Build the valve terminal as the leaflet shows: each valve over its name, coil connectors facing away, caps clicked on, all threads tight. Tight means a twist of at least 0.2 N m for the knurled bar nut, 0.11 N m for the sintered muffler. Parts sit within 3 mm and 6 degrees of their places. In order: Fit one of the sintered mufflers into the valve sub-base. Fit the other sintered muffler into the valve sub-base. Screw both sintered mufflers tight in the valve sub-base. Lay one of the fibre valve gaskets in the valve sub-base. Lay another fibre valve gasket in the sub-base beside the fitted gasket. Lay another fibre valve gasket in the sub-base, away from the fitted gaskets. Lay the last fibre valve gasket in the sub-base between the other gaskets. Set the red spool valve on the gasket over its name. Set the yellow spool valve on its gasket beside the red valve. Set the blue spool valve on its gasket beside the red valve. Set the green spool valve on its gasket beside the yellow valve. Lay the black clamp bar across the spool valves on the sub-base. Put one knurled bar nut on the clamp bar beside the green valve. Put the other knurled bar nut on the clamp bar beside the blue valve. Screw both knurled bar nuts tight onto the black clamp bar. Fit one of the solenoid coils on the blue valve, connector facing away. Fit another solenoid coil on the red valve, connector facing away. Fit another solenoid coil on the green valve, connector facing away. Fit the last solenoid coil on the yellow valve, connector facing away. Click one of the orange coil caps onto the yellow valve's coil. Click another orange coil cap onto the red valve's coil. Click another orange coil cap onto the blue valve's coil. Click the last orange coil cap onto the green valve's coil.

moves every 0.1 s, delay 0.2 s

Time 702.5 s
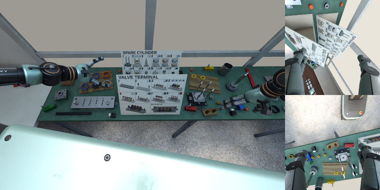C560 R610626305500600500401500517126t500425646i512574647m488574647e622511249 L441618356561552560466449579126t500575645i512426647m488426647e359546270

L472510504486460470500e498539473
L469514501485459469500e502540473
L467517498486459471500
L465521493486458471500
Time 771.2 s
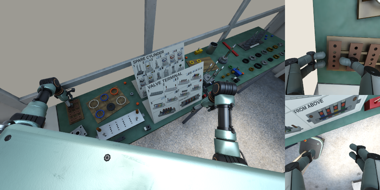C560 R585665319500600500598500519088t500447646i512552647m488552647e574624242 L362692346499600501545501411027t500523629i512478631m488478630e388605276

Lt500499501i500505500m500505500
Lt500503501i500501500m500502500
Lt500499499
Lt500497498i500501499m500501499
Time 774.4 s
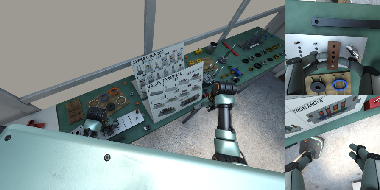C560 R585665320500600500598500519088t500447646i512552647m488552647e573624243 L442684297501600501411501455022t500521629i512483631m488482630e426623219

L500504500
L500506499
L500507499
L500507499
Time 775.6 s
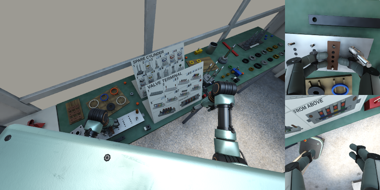C560 R585665320500600500598500519088t500447646i512552647m488552647e573624243 L442688297501600501411501454022t500521629i512482631m488482631e426623219

Lt500502500i500498500m500498500
Lt500503500i500497500m500497500
Lt500504500i500494500m500494500
Lt500502500
Lm500497500
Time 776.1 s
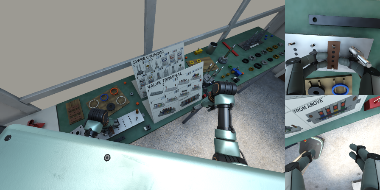C560 R585665320500600500598500519088t500447646i512552647m488552647e573624243 L442688297501600501411501454026t500523629i512480631m488480631e426623219

hold
L499491500500498500500
L498477502500493500500
L489468508500483500500t500502501i500498500m500498500
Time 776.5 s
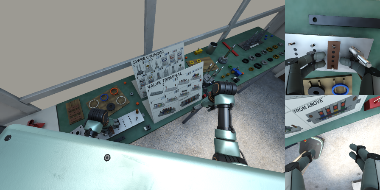C560 R585665320500600500598500519088t500447646i512552647m488552647e573624243 L442688297501600500411501454031t500525629i512476631m488477631e426623219

L476468517499470500500
L464475524499465500500
L454487528500469500500t500501500
L448498528500475500500
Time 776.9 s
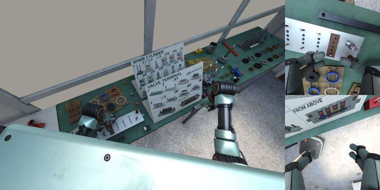C560 R585665320500600500598500519088t500447646i512552647m488552647e573624243 L435676303501600501430501429034t500526630i512475631m488475631e408621229

L446502528500478500500
L446502528500478500500
L446502529501478500500
L446503529501478500500
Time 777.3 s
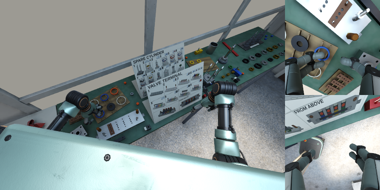C560 R586665319500600500598500519088t500447646i512552647m488552647e574624242 L414675315501600500461500408035t500527630i512474631m488475631e383608242

L446504527501476500500
L444506526501473501500
L444509524500468501500
L450511520500466500500
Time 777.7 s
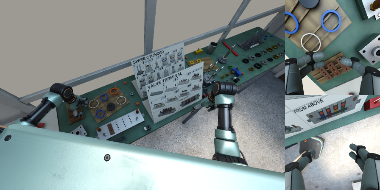C560 R586665319500600500598500519088t500447646i512552647m488552647e574624242 L390677328500600501496501400035t500527630i512474631m488475631e375599252

L459510515501470500500
L470508510501477501500
L486504503500488501500
hold
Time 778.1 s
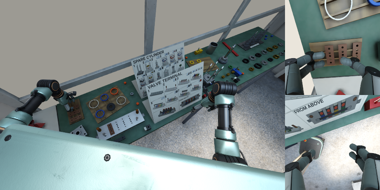C560 R586665319500600500598500519088t500447646i512552647m488552647e574624242 L370681336501600501540501409035t500527630i512474631m488475631e377599260

hold
hold
hold
L505506491499501499500
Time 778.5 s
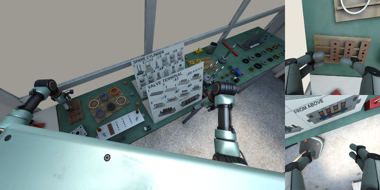C560 R586665319500600500598500519088t500447646i512552647m488552647e574624242 L367682337500600501547501411035t500527630i512474631m488475631e377600261

L509514484497501499500
L509518482496500499500
L507518485497500499500
L505512492
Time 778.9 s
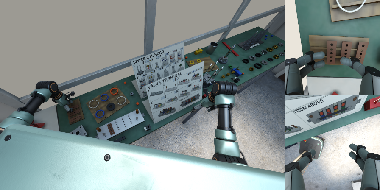C560 R586665319500600500598500519088t500447646i512552647m488552647e574624242 L370686333501600498546498411035t500527630i512474631m488475631e379602259

L502505497
L500501501
L499499502
L498499502
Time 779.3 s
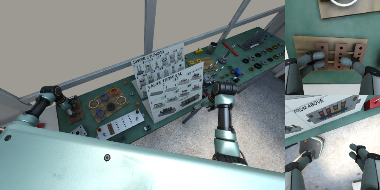C560 R586665319500600500598500519088t500447646i512552647m488552647e574624242 L371691330502600496546496411035t500527630i512474631m488475631e380604259

L498498502
L500496501
L500494501
L496496507503500501500
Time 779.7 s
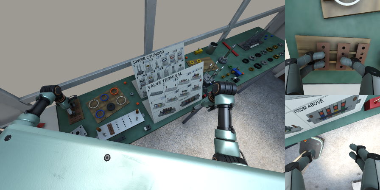C560 R586665319500600500598500519088t500447646i512552647m488552647e574624242 L370691331502600496546496411035t500527630i512474631m488475631e381604260

L492498514506500503500
L494500513
L497502508
L499503503
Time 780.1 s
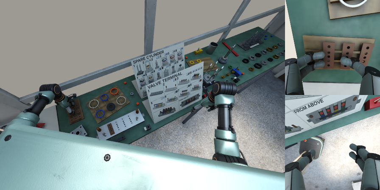C560 R586665319500600500598500519088t500447646i512552647m488552647e574624242 L368690335499600501546501411035t500527630i512474631m488475631e381604262

L500504500t500495500i500505500m500504500
L500503499t500494500m500505500
L500502498i500505500m500505500
Li500505500m500505500
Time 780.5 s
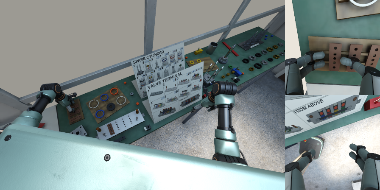C560 R586665319500600500598500519088t500447646i512552647m488552647e574624242 L367692337499600501546501411031t500524630i512476631m488476631e383605263

Lt500498500i500505500m500505500
L501500499t500498500i500505500m500505500
Lt500501499i500501499m500501499
Lt500499498i500501499m500501499
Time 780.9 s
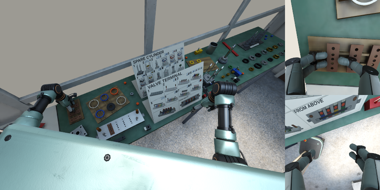C560 R586665319500600500598500519088t500447646i512552647m488552647e574624242 L367692337499600501546501411023t500521630i512481631m488481631e383605264

Lt500498498
L500499499t500496499i500502500m500502500
L503490499500501500500
L509482499500505500500
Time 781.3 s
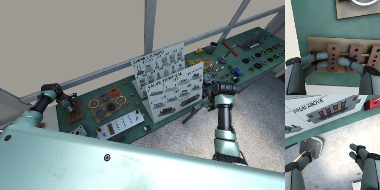C560 R586665319500600500598500519088t500447646i512552647m488552647e574624242 L367692337499600501546501411022t500521629i512482630m488482630e383605263

L530482499500515500500i500504499m500504499
L552487498500525500500
L562490498500530500500
L563491499500531500500
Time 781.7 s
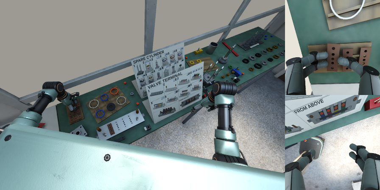C560 R586665319500600500598500519088t500447646i512552647m488552647e574624242 L380686337499600501526501403022t500521630i512482631m488482631e383606259

L564492499500532500500
L562492499500531500500
L562491499500531500500
L563491499499532500500
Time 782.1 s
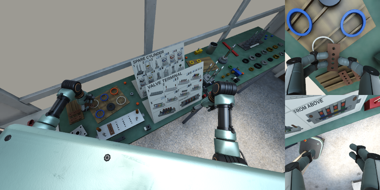C560 R586665319500600500598500519088t500447646i512552647m488552647e574624242 L407683337500600502479502402022t500521630i512483631m488483631e396616257

L563492499500532500500
L562492499500531500500
L550493499500525500500
L538494499500519500500
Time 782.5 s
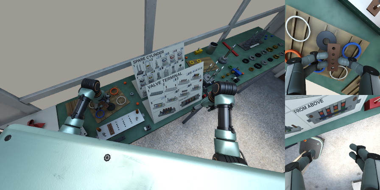C560 R585665319500600500598500519088t500447646i512552647m488552647e573624242 L433680337500600501437501422022t500521630i512483631m488483631e419626257

L520497499500510500500
hold
hold
L499500499500500499500
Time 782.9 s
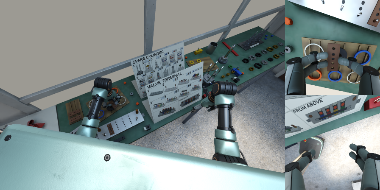C560 R585665319500600500598500519088t500447646i512552647m488552647e573624242 L444678337500600501424501435022t500521630i512483631m488483631e429627258

hold
hold
hold
hold
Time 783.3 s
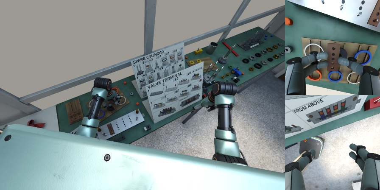C560 R585665319500600500598500519088t500447646i512552647m488552647e573624242 L444678337501600501424501435022t500521630i512483631m488483631e429627258

L498499499
L498500499
hold
hold
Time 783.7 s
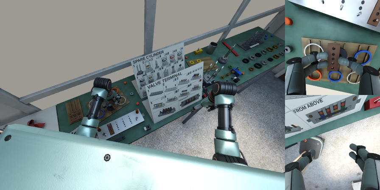C560 R585665319500600500598500519088t500447646i512552647m488552647e573624242 L444679337501600501424501435022t500521630i512483631m488483631e429627258

hold
B497500497
B486502490
B472505480
B458507470
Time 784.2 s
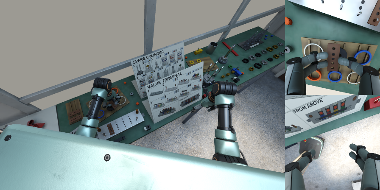C560 R585665319500600500598500519088t500447646i512552647m488552647e573624240 L443679336501600501424501435022t500521630i512483631m488483631e429627256

B448509463
B443510459
B441511457
B444511459
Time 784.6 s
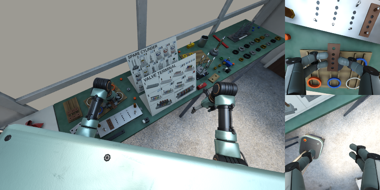C560 R585665318500600500598500519088t500447646i512552647m488552647e572624236 L443678335501600501424501435022t500521630i512483631m488483631e428627254

B450510463
B462507471
B473504479
B487502490
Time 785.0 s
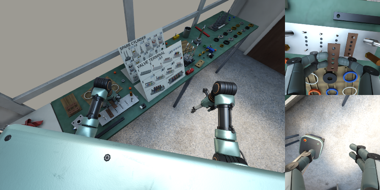C560 R586665320500600500598500519088t500447646i512552647m488552647e573624242 L444678338501600502424502435022t500521630i512483631m488483631e429627259

hold
hold
hold
hold
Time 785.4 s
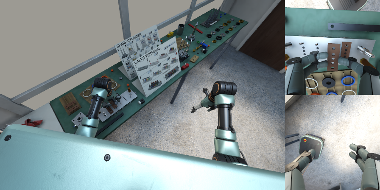C560 R586665320500600500598500519088t500447646i512552647m488552647e574624244 L444679337501600502424502435022t500521630i512483631m488483631e429627259

hold
hold
hold
hold
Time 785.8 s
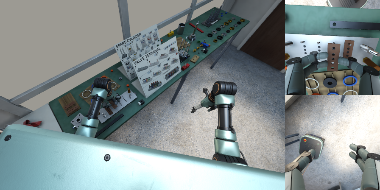C560 R585665319500600500598500519088t500447646i512552647m488552647e573624242 L443679336501600501424501435022t500521630i512483631m488483631e429627257

hold
L499510500
L498518499501500501500
L498514499
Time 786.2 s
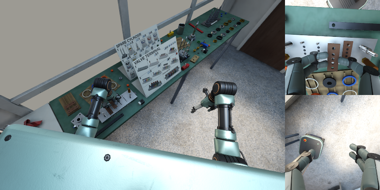C560 R585665319500600500598500519088t500447646i512552647m488552647e573624242 L443679337501600501424501435022t500521630i512483631m488483631e429627257

hold
hold
hold
hold
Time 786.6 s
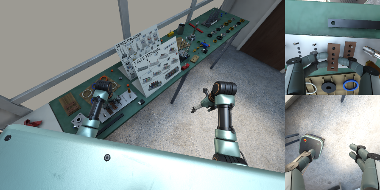C560 R585665319500600500598500519088t500447646i512552647m488552647e573624242 L443684337500600502424501435022t500521630i512483631m488483631e430627257

hold
L500499499
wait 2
L502500499
L503501499500499499500
L502502499
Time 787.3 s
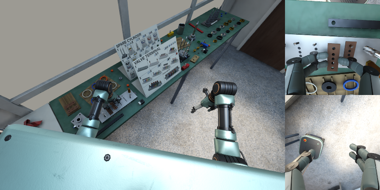C560 R585665319500600500598500519088t500447646i512552647m488552647e573624242 L443684337500600502424501435022t500521630i512483631m488483631e430627257

L500502499
L500504498
L500506498
L500507499
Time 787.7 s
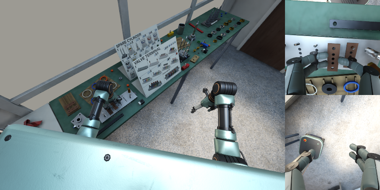C560 R585665319500600500598500519088t500447646i512552647m488552647e573624242 L444685337501600502425502434022t500521630i512483631m488483631e430627257

L499506500
hold
L500500499
hold
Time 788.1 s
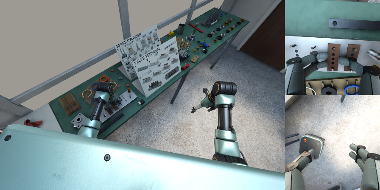C560 R585665319500600500598500519088t500447646i512552647m488552647e573624242 L444688337501600502425502434022t500521630i512483631m488483631e430627257

hold
Lt500498499i500502499m500502499
Lt500500499i500501500m500501500
Lt500502500i500498500m500498500
Lt500503500i500497500m500497500
Lt500505500i500493500m500493500
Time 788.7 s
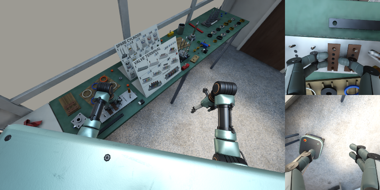C560 R585665319500600500598500519088t500447646i512552647m488552647e573624242 L444688337501600502425502434022t500522630i512483631m488483631e430627257

Lt500502500i500495500m500495500
hold
hold
hold
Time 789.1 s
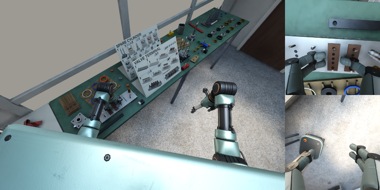C560 R585665319500600500598500519088t500447646i512552647m488552647e573624242 L444688337501600502425502434031t500525630i512477631m488477631e430627257

hold
L497493499500501500500
L492481499500502500500
L477479499500509500500t500502500i500498500m500498500
L456486498500520501500
L442494498499529501500
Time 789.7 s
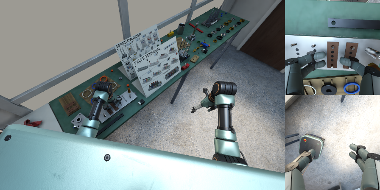C560 R585665319500600500598500519088t500447646i512552647m488552647e573624242 L441683337501600502423502436032t500525630i512477631m488477631e425627257

L437498499499535500500
L438499500500537500500
L439499499500537500500
L441499497499537500500
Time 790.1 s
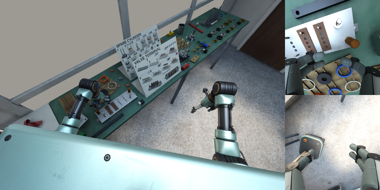C560 R586665319500600500598500519088t500447646i512552647m488552647e574624242 L417681337501600501403501477035t500527630i512475631m488475631e401619257

L441499495500538501500
L440500493500539501500
L441501490500540500500
L447501489500537500500
